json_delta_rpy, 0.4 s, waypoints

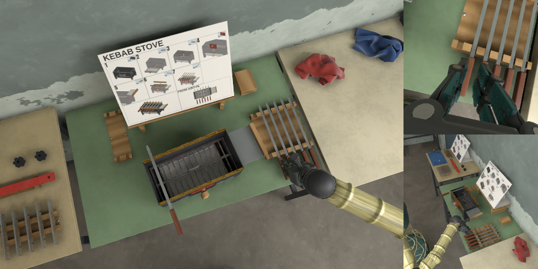R 599 -497 86, 43 -6 -90, -15 -99 0, 20. Base. Camera 540 -104 1221, 26 -13 -96, -43 -90 0

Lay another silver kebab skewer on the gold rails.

{"arm": {"position": {"x": 20.3, "y": -1.7, "z": -45.0}, "rotation": {"roll": 0.0, "pitch": 0.0, "yaw": 0.5}}}
